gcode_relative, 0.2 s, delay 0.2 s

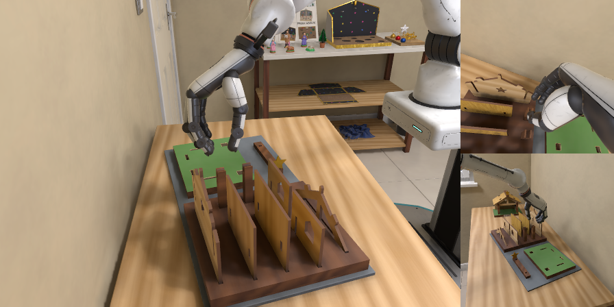R 779 318 187, -5 31 -95, 99 -12 -9, 28, tips 22 41 176, 30 91 178, 6 91 178, -18 92 173, -39 96 155. Base. Camera 832 994 533, -10 -87 -48, -99 13 -4

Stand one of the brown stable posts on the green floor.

G91 G1 X-0.3 Y-0.6 Z-19.0 A0.0 B0.0 C0.0 S28.7
